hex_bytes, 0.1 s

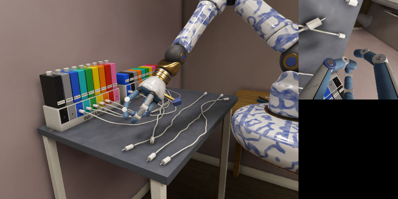R -59 265 627, -57 69 -44, -54 -72 -43, 22, tips 0 12 128, 20 11 147, -19 12 147. Base. Camera 352, -1 31 95, 100 4 0

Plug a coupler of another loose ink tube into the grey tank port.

83580A8558058097F6D88800800800800800800800800800800800800
